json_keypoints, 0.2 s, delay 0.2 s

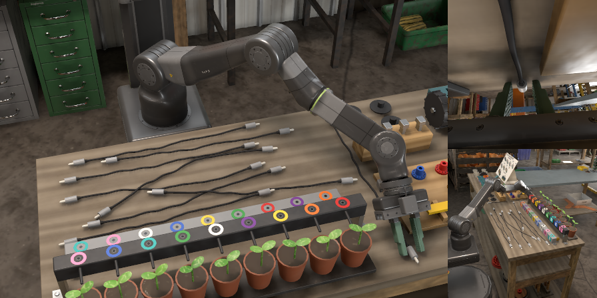R 834 410 16, 75 0 -66, 0 100 0, 30. Base. Camera 1504 -178 1056, -71 18 -68, 26 97 -1
{"arm": {"points": [744.7, 409.3, 95.7, 834.3, 384.5, 15.8, 834.4, 434.5, 16.0]}, "base": [0.0, 0.0, 0.000]}

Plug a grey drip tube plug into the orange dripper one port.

{"arm": {"points": [745.1, 409.3, 95.9, 834.7, 399.6, 16.1, 834.8, 419.6, 16.2]}, "base": [-0.1, -0.1, 0.000]}
